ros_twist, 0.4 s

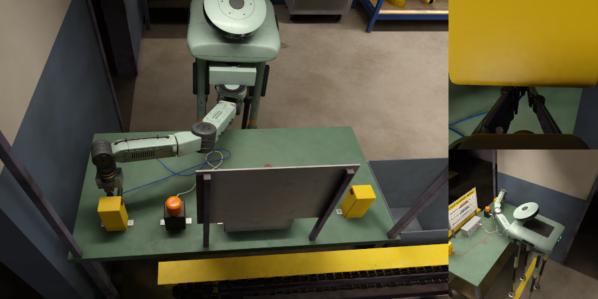R 714 -441 63, 10 1 -99, 10 -100 0, 14. Base. Camera 1387 -95 1187, -64 5 -77, 1 100 5

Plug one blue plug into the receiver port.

twist: {linear: {x: 0.029, y: 0.001, z: -0.002}, angular: {x: -0.01, y: 0.00, z: 0.02}}
gripper: {position: 0.000}
cmd_vel: {linear: {x: 0.000, y: 0.000}, angular: {z: 0.000}}
